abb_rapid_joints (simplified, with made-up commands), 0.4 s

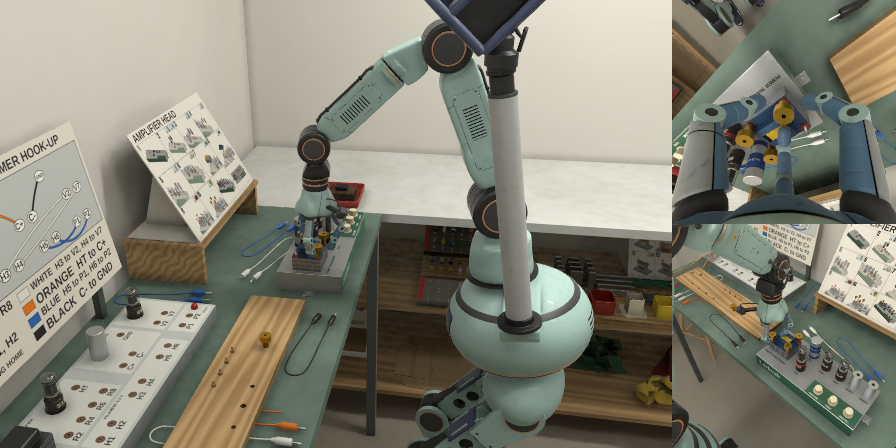R joints -14 5 119 -3 47 -12, 364 95 976, 0 0 -100, 88 47 0, 47, tips 0 -32 146, 28 15 146, -27 16 146. Torso joints 241. Base. Camera -87 1375 1668, 27 -86 -42, -96 -29 -1
MoveAbsJ [-14.3,5.4,118.9,-3.0,46.5,-11.7], v10, fine, tool0;
g_MoveTo 46.8;
Set_thumb [0.0,-31.8,146.5];
Set_index [27.5,15.2,146.4];
Set_middle [-26.6,15.9,146.4];
Set_torso [240.8];
Set_base [0.0,0.0,0.0];

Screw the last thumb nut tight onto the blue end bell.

MoveAbsJ [-18.7,5.2,115.3,-3.8,50.5,-11.2], v100, fine, tool0;
g_MoveTo 47.5;
Set_thumb [0.0,-31.6,146.4];
Set_index [27.6,15.4,146.3];
Set_middle [-26.9,16.0,146.5];
Set_base [-0.1,-0.1,0.0];
